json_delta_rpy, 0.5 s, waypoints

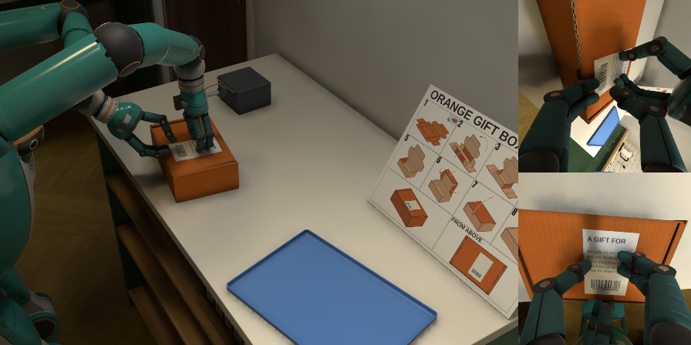R 532 -13 93, 3 -1 -100, 4 -100 1, 36, tips 0 -27 145, 12 26 146, -12 26 146. L 454 -11 106, 74 -25 -63, 64 -6 77, 14, tips 0 16 145, 12 -15 147, -12 -15 147. Base. Camera 130 -1244 947, 33 73 -60, 91 -42 -1

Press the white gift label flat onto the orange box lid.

{"right": {"position": {"x": -0.1, "y": 0.0, "z": -4.0}, "rotation": {"roll": 0.3, "pitch": 0.4, "yaw": 0.1}, "grip": 0.20, "thumb": {"thumb_x": 0.0, "thumb_y": 7.6, "thumb_z": -0.9}, "index": {"index_x": 0.0, "index_y": -6.1, "index_z": -0.7}, "middle": {"middle_x": 0.0, "middle_y": -5.1, "middle_z": -0.5}}, "left": {"position": {"x": -7.2, "y": 1.5, "z": 0.0}, "rotation": {"roll": 0.0, "pitch": 0.0, "yaw": 0.1}, "thumb": {"thumb_x": 0.0, "thumb_y": -0.7, "thumb_z": 0.0}, "index": {"index_x": 0.0, "index_y": 0.0, "index_z": -0.7}, "middle": {"middle_x": 0.0, "middle_y": 0.1, "middle_z": 0.0}}}
